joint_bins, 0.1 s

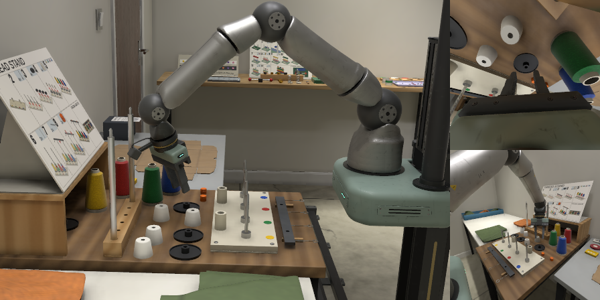R joints -10 48 7 84 -14 67 -17, 565 97 872, -27 -22 -94, 63 -77 0, 35. Torso joints 518. Camera 442 1478 1353, 1 -96 -27, -100 -1 2

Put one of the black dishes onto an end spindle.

129 130 128 129 127 125 128 81 128
